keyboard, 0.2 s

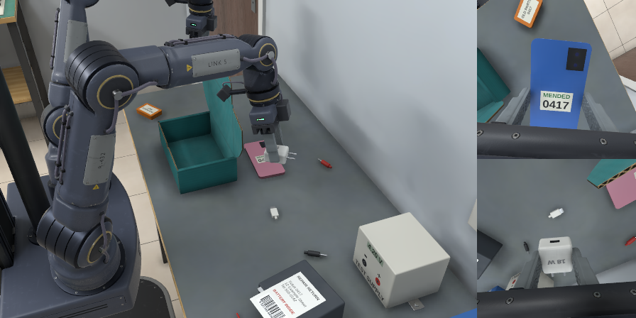R 67 631 836, 20 97 -13, 25 8 96, 41. L -128 623 1317, -8 100 1, 29 1 96, 71. Base. Camera 810, -1 61 79, 100 2 0

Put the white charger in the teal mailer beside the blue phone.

R> a44 r8 w5 q4 x11 L> a39 r12 s18 k1 e8 x13
